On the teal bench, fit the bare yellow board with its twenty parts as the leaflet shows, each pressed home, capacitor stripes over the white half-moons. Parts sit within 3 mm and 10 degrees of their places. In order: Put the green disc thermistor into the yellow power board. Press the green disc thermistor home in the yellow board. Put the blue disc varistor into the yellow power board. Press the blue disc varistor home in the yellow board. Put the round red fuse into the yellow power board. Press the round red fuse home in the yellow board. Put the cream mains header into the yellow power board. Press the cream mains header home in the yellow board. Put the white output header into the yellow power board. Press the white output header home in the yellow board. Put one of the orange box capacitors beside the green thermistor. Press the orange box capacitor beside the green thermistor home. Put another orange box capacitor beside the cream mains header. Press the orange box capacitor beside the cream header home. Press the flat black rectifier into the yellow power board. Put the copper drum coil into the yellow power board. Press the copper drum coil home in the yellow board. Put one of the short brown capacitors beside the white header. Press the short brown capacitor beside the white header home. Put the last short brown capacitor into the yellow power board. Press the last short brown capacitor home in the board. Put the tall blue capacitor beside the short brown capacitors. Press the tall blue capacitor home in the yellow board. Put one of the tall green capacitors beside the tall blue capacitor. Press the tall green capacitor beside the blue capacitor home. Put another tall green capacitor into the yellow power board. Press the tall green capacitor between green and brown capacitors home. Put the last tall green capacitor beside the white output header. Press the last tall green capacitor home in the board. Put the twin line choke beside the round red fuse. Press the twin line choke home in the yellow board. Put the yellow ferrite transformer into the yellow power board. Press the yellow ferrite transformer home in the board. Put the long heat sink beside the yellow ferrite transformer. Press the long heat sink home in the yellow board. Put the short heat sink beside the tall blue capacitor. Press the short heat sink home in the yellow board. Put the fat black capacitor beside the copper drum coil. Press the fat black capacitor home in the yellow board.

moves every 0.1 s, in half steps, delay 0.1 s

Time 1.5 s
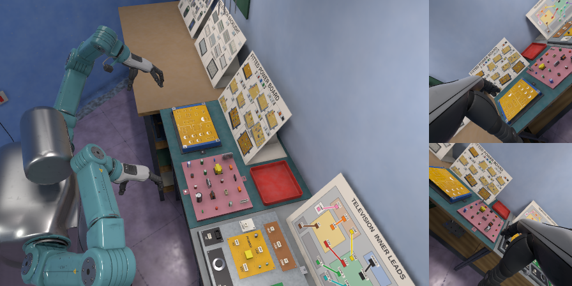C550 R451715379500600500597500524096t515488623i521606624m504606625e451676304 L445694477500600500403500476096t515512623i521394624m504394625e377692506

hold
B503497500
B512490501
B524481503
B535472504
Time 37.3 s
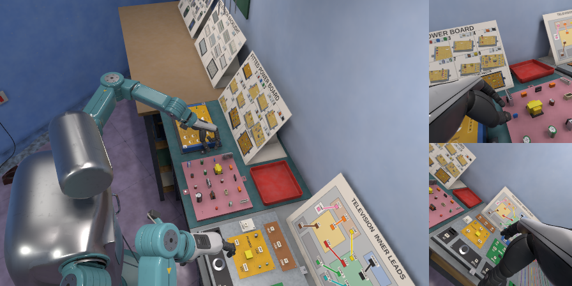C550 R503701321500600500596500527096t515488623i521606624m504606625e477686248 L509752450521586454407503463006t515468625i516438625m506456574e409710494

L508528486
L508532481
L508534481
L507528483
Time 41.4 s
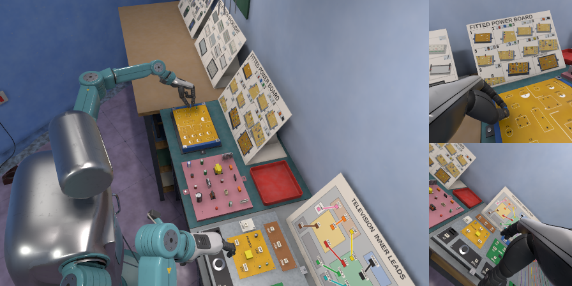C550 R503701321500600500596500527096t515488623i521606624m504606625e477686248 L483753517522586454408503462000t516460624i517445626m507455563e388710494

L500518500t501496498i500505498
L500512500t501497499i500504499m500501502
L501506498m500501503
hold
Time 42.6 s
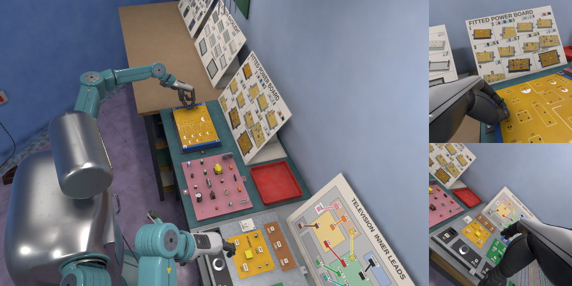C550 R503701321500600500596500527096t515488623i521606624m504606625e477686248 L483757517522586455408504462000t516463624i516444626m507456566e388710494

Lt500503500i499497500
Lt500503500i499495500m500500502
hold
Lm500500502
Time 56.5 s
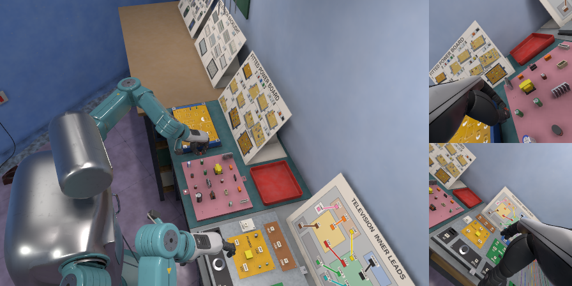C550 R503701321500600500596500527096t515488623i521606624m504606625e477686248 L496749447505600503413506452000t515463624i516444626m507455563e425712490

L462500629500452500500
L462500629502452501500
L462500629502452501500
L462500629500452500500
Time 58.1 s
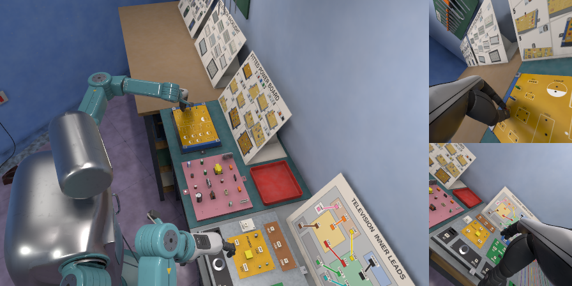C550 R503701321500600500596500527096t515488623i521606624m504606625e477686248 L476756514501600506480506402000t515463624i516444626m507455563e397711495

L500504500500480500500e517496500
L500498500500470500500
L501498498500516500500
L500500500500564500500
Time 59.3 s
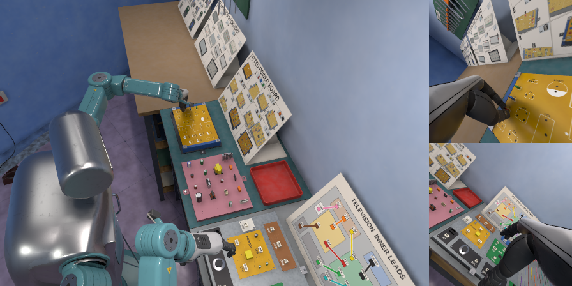C550 R503701321500600500596500527096t515488623i521606624m504606625e477686248 L476756514501600506480506402000t515463624i516444626m507455563e397711495

Lt501494498i501506498
L500502500t500501500i500501500
Li500499500
Lt500501500i500498500
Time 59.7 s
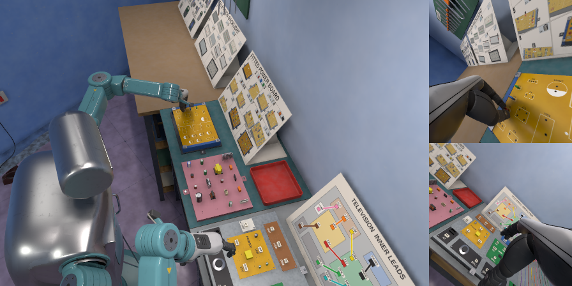C550 R503701321500600500596500527096t515488623i521606624m504606625e477686248 L476756514501600506480506402000t515464624i516443626m507455563e397711495

Lt500502500i500498500
Lt500503500i500497500
Lt500504500i499497500
Lt500502500m500500502
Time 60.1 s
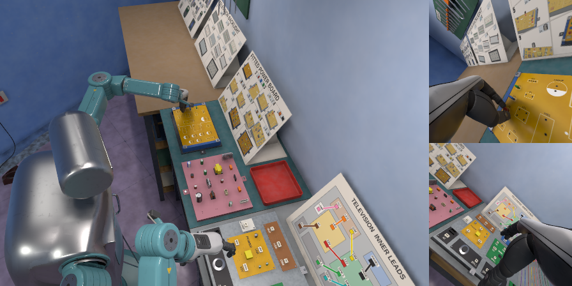C550 R503701321500600500596500527096t515488623i521606624m504606625e477686248 L476757514501600506480506402004t515466624i516441626m507455563e397711495

Lm500501507
Lm500501505
L502494501498502499500m500501507
L502482501498508499500m500500505
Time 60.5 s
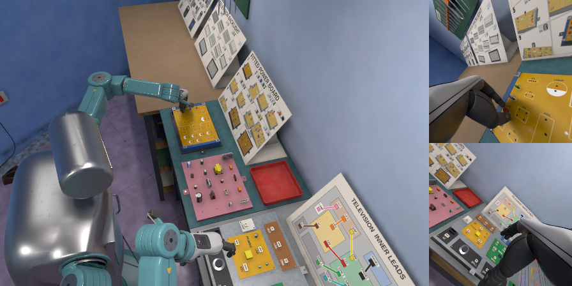C550 R503701321500600500596500527096t515488623i521606624m504606625e477686248 L476757514501600506480506402007t515469624i515438626m507456568e397711495

L502480501497508501500t500494500i501507500m500500506
L500488500
Li501508500
Lt500495500i501507499
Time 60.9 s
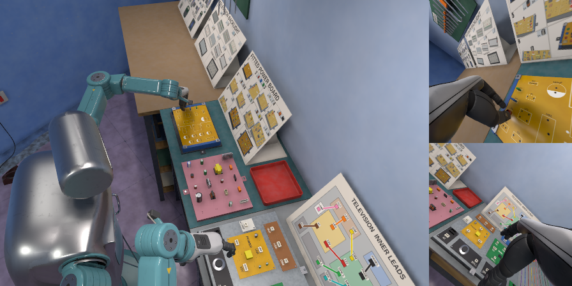C550 R503701321500600500596500527096t515488623i521606624m504606625e477686248 L476754514501600504476505403000t515465625i516443626m507456574e396710495

L500504500t500495500
L500510500t500495500
L500516500t501497499i501504499
L500516500t501495498i501506498m500500498
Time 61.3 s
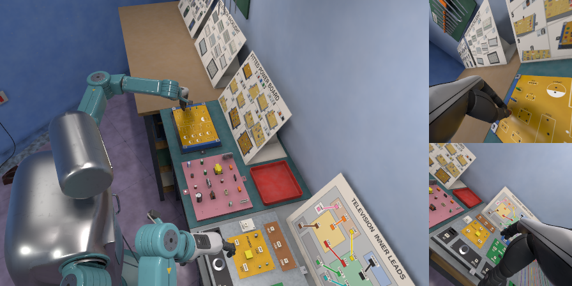C550 R503701321500600500596500527096t515488623i521606624m504606625e477686248 L476755514501600505476505403000t515460625i517448626m507456575e396710495

L500518500t501492497i501509497m500500497
L500524500t501489496i502512496m500500497
L500526500m500500497
Lm500500497
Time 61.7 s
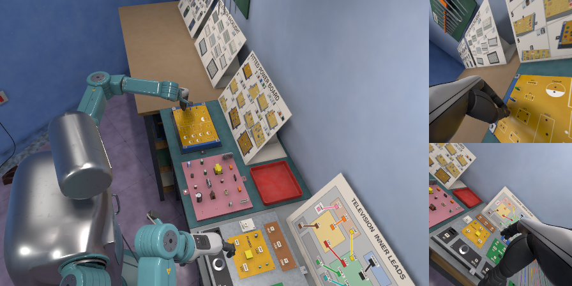C550 R503701320500600500596500527096t515488623i521606624m504606625e477686248 L476755514502600505476505403000t514460624i517449625m507456572e396711495

Lm500500497
hold
Lm500500497
L497522501
L497510501
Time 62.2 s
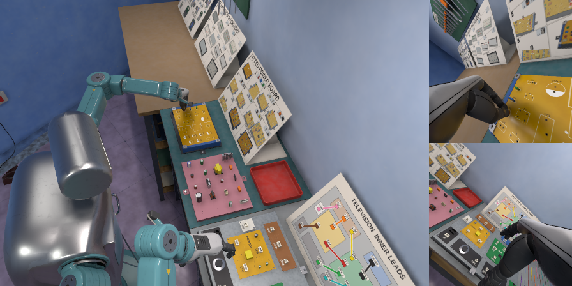C550 R503701320500600500596500527096t515488623i521606624m504606625e477686248 L476755514502600505476506403000t514459624i517450625m507456567e396711495

L498498499m500500498
L504486491499504502500t501495498i500505498m499500500
L511476474500508500500t501504499i498491501m500501505
L523476443500514500500t500510500i498489500m500501508
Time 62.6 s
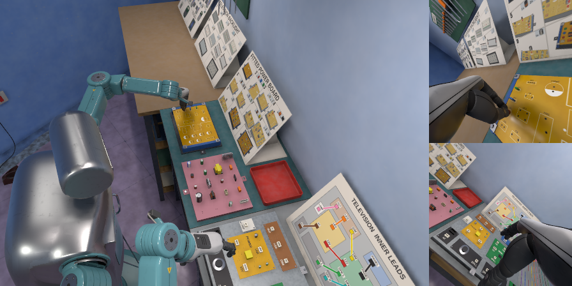C550 R503701321500600500596500527096t515488623i521606624m504606625e477686248 L477753512501600505473505404000t515460624i517448625m506456567e397710495

L537484416500522500500i498487500m500500507
L546494393500528500500i499492500m500500502e544498498
L550498382500532500500m500499502
L551500376500532500500m500500501
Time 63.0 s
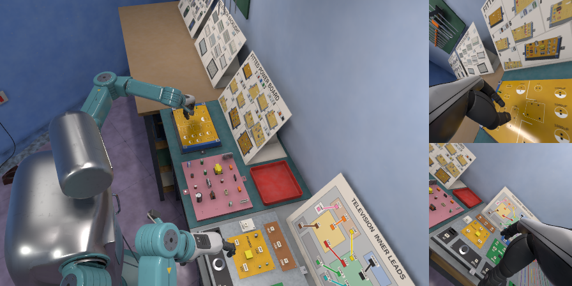C550 R503701321500600500596500527096t515488623i521606624m504606625e477686248 L485751494502600505458505409007t515469624i515437626m506457573e403710495

L551502374500532500500
L552502377498532499500t500501500e582504479
L552500377498534499500e584502474
L552500377500534500500e587502466
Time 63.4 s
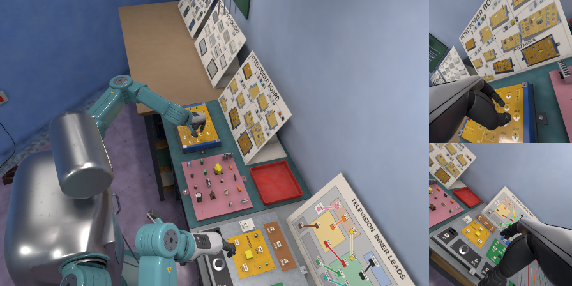C550 R503701321500600500596500527096t515488623i521606624m504606625e477686248 L496751468503600504438505421008t515470624i515436626m506457574e419712492

L551500376500532500500e588504460
L552500378500532500500e586504453
L552500378500532500500e585504446
L552500377498534499500e581502440
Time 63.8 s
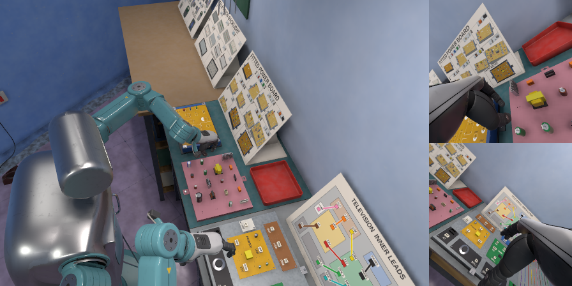C550 R503701321500600500596500527096t515488623i521606624m504606625e477686248 L507751442504600504421505438009t515470624i515436626m506457574e438712483

L551500376499534497500e574500435
L548500381499532497500e567500432
L544500393498528499500e558500433
L537502414498522499500e544500445
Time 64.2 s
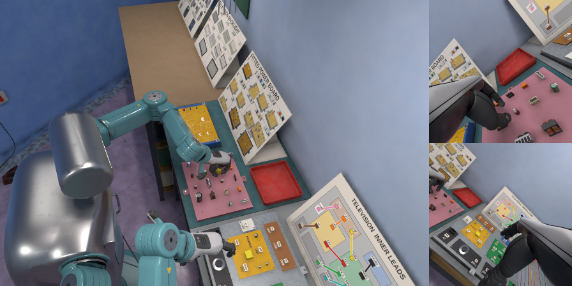C550 R503701321500600500596500527096t515488623i521606624m504606625e477685248 L518751417505600503409506458009t515470624i515436626m506457574e454712470

L528500436501518498500
L514500467
L505500489498504499500
hold
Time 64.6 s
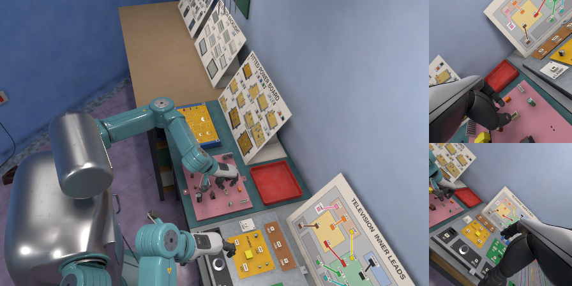C550 R503701321500600500596500527096t515488623i521606624m504606625e477686248 L523751405506600503405506468009t515470624i515436626m506457574e461712460

hold
hold
L499518502
L499536502
